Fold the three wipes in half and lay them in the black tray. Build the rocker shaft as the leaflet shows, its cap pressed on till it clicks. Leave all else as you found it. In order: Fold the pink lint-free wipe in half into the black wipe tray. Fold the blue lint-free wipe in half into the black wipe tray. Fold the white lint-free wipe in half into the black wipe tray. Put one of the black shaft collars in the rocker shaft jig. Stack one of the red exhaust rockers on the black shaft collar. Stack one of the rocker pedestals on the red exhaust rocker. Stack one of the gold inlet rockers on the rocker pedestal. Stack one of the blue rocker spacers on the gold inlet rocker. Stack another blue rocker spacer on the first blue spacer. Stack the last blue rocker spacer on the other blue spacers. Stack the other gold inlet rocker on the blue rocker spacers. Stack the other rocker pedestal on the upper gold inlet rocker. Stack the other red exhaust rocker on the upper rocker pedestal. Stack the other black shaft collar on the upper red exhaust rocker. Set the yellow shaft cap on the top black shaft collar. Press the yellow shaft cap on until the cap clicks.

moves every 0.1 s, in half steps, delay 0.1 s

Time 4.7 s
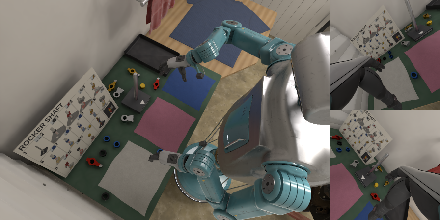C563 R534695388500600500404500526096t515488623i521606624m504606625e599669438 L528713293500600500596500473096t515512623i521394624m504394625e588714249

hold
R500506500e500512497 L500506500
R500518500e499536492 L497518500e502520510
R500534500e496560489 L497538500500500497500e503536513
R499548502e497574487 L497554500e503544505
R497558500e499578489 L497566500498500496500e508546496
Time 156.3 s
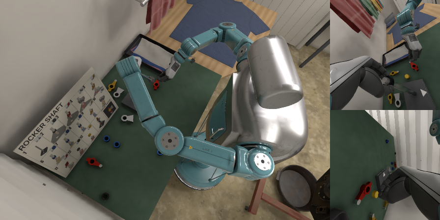C563 R523732411443581515473500404005t515537624i521557625m505557625e611698470 L491694384496600502494502400025t516474624i521434625m504435625e524663300

L500534500
L500530500
L500524500
L500520500
L500512500
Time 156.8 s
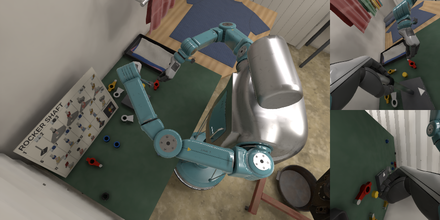C563 R523731411443581516473500404005t515537624i521557625m505557625e611698470 L491702384496600502494502400025t516474624i521434625m504435625e523667299

L500506500
hold
hold
hold
Lt501492498i499506498m500503499
Lt499500500i500501500m500501500
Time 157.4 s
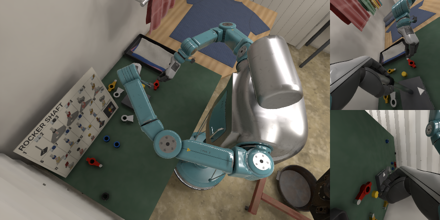C563 R523732411443581516473500404005t515537624i521557625m505557625e611698470 L491703384496600502494502400025t516474624i521434625m504435625e523669299

Lt500501500i500499500m500499500
Lt500501500i500498500m500498500
Lt500501500i500497500m500497500
Lt500502500i500497500m500497500
Lt500505500i500494500m500492500
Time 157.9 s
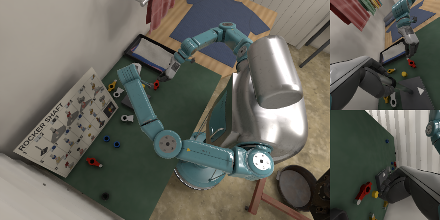C563 R523732411443581516473500404005t515537624i521557625m505557625e611698470 L491703384496600502494502400029t515476624i521431625m504433625e523668299

hold
hold
hold
Li500499500
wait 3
L500488500
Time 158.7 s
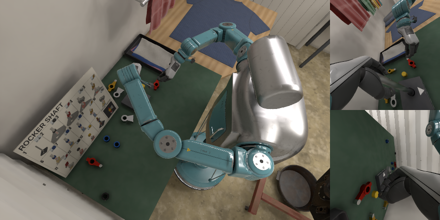C563 R523732411443581516473500404005t515537624i521557625m505557625e611698470 L491703384496600502494502400042t515481624i521425625m504425625e523668299

L500468500
L500446500
L500430500499500502500
L500430500
L500440500497500500500
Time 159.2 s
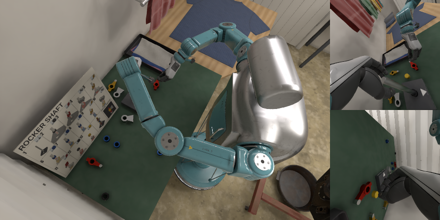C563 R523731411443581516473500404005t515537624i521557625m505557625e611698470 L490691384495600502494501400042t515481624i521425625m504425625e524663300

L501458498497500500500
L500476497
L495492478499502502500
L488502452499504504500e488500454
L481510425499506504500e485510433
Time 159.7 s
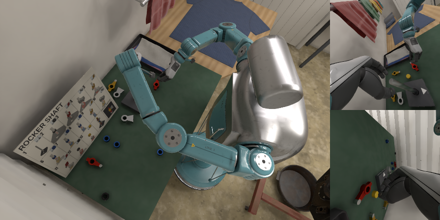C563 R523732411443581515473500404005t515537624i521557625m505557625e611698470 L490684381494600500493500400042t515481624i521425625m504425625e524657301

L478514410497506503500e488514423
L478518410497506503500e491518426
L479520418497506503500e495516437
L481522425496508505500
L480524427498508506500
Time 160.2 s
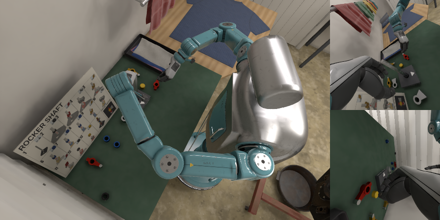C563 R523731411443581515473500404005t515537624i521557625m505557625e611698470 L484688359490600499487498401042t515481624i521425625m504425625e522661283

L480528427499506504500
L480532427497506503500
L481536428496506505500
L481540428496506505500
L481542428496506505500e512518450
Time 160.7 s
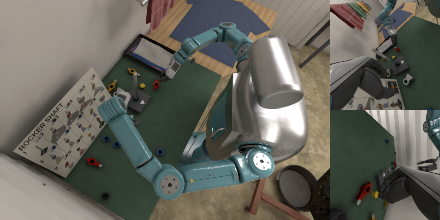C563 R523732411443581515473500404005t515537624i521557625m505557625e611698470 L479696340485599498481495402042t515481624i521425625m504425625e523667269

L480546427497506503500e512516453
L481548428499506504500
L481552428498506506500
L480554430496508505500
L480558430496508505500
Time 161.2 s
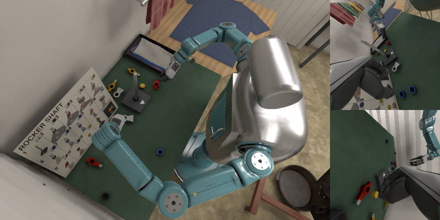C563 R523731411443581515473500404005t515537624i521557625m505557625e611698470 L474709320481598497476492403042t515481624i521425625m504425625e526673256

L481562431497506503500
L483564429499506504500
L482562434498506506500
L482560439496504505500
L486552450497504503500
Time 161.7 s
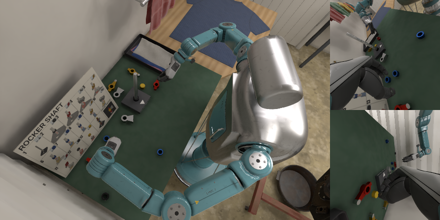C563 R523731411443581516473500404005t515537624i521557625m505557625e611698470 L469725302477597496470489405042t515481624i521425625m504425625e531680249

L490542461499504502500
L495526475
L498512490499500502500
hold
hold
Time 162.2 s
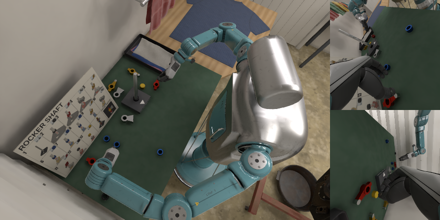C563 R523731411443581516473500404005t515537624i521557625m505557625e611698470 L467733295475597496469488406042t515481624i521425625m504425625e532683248

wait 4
L500498503
hold
hold
hold
B504502498
B514508494
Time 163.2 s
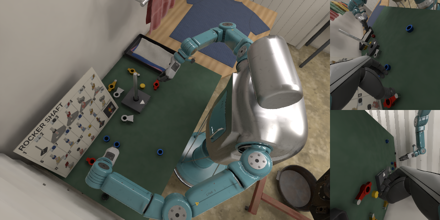C563 R523732411443581516473500404005t515537624i521557625m505557625e611698470 L467732296475597496469488406042t515481624i521425625m504425625e532683248

B526515490
B531518488
B525514490
B512507495
hold
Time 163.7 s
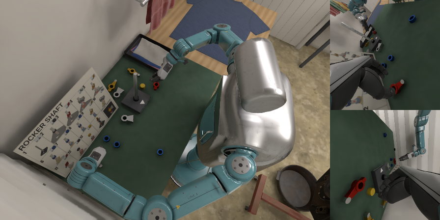C563 R512732409444581518470500405005t515537624i521557625m505557625e603698465 L452733296475597497466488407042t515481624i521425625m504425625e516683246

hold
hold
hold
hold
hold
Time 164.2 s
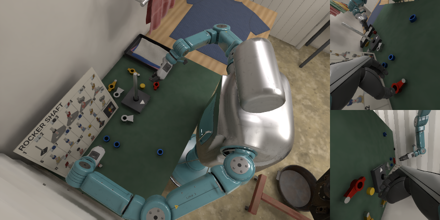C563 R512732410444581517470500405005t515537624i521557625m505557625e602698465 L452733296475597496466488407042t515481624i521425625m504425625e516683246

L500510497t500498500i500501500
L501522496500502500500t500492499i500505499m500502499
L502534494503504500500t500497500i500501500m500501500
L501538493503504500500t500493499i500505500m500503500
L499536494501504498500t500503501i500499501m500501501
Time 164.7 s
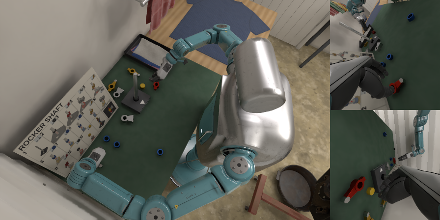C563 R512732410444581517470500405005t515537624i521557625m505557625e602698465 L452736296475597498464488407035t515477624i521428625m504426625e516685246

L500532497501504498500i500499500
L501530498
L501526498t500502500
L500524500
L500522500
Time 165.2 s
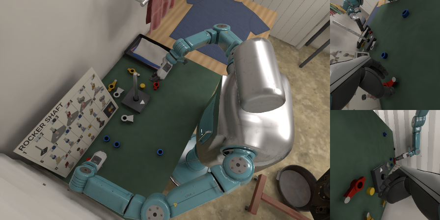C563 R512731410444581517470500405005t515537624i521557625m505557625e602698465 L453745295476597499462490408037t515479625i521427625m504427626e516689248

L500520500
L500516500
L500510500
L500506500
hold
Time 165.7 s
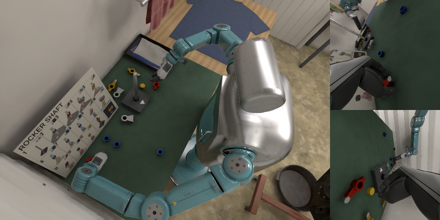C563 R512732410444581517470500405005t515537624i521557625m505557625e602698465 L453749295476597499462490408038t515480625i521427625m504427626e517691249

hold
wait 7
L500500497
hold
hold
hold
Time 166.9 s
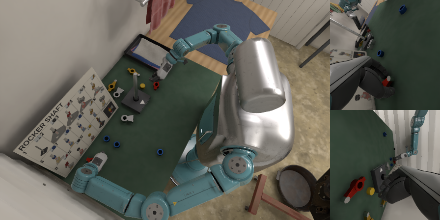C563 R512731410444581517470500405005t515537624i521557625m505557625e602698465 L452750294476597499462490408038t515480625i521427625m504427626e517691249

L500502500503500500500t500494500i500504500m500506500
L500502500507500498500
Lt500494500i500504500m500506500
Lt500495500i500504500m500506500
Lt500495500i500504500m500506500
Lt500495500i500504500m500506500
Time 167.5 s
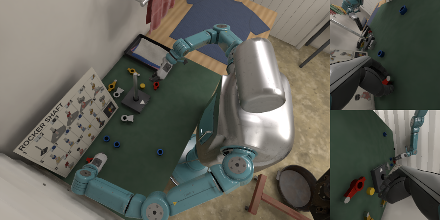C563 R512732410444581517470500405005t515537624i521557625m505557625e602698465 L452750294477597502462493408025t515473625i521432625m504435626e517691249

Lt500495500i500504500m500501499
Lt500498500i500504500
Lt500501499i500505500
Li500505500
Li500505500
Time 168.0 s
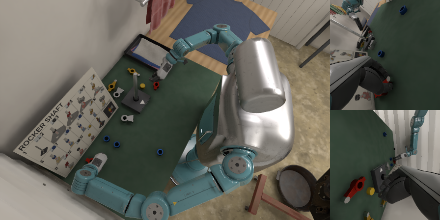C563 R512732410444581517470500405005t515537624i521557625m505557625e602698465 L453750294477597502462493408016t516468625i521439625m504437625e517691249

Li500505500
Li500505500
Lt500496500i500503499m500501500
Lt501488497i499506497m500503499
Lt501485496i499507497m500504499
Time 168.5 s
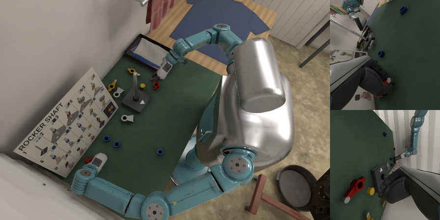C563 R512732410444581517470500405005t515537624i521557625m505557625e602698465 L452750294477597502462493408015t515471624i521445626m504438625e517691249

Li499508497m500503499
Lt501485496i500511496m500504499
Lt502484495i500513495m500505498
L500498500t502483494i499514495m500506498
L502494501t502482494
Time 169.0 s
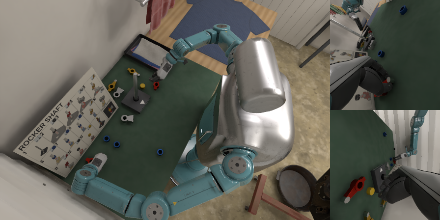C563 R512731410444581517470500405005t515537624i521557625m505557625e602698465 L452750294477597502462493408011t515467624i522444625m504440625e517691249

L502486501t502481494
L500480500t502481493i499514494
L500474500t502480493
L502470501i499515494
L507466508t503477492i499516493m500507497
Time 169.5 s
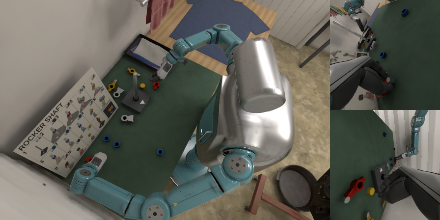C563 R512732410444581517470500405005t515537624i521557625m505557625e602698465 L453746295477597502462493408010t515467624i521445625m504440625e517690248

L513460516500498500500t503476490i499517492
L518454525500496500500e504480480
L526448534500496500500
L533444545
L537440553500496500500
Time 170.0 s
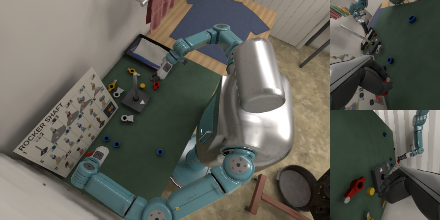C563 R512732410444581517470500405005t515537624i521557625m505557625e602698465 L457735300476597501464492407010t515467624i521444625m504440625e517686244

L540438558
L542436562
L541438564501498498500
L541440564501496498500
L539444563e486474517
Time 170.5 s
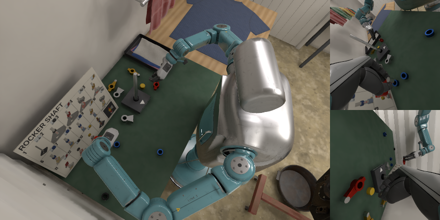C563 R512731410444581517470500405005t515537624i521557625m505557625e602698465 L467719315476597500466492406010t515467624i521444625m504440625e516681244

L536448560500496500500
L533450561
L533450561502498501500
L534446563503498500500t503477491m501508496
L534446563501496498500
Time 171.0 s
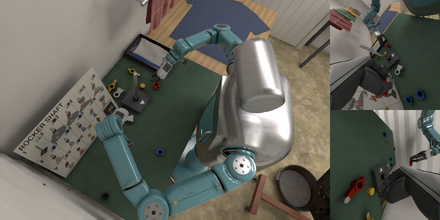C563 R512732410444581517470500405005t515537624i521557625m505557625e602698465 L476705331476597500469492405010t515467624i521444625m504440625e512675251

L534446566
L533448568500498500500
L533450568502498501500
L534454566502498501500e490462554
L531458564500496500500
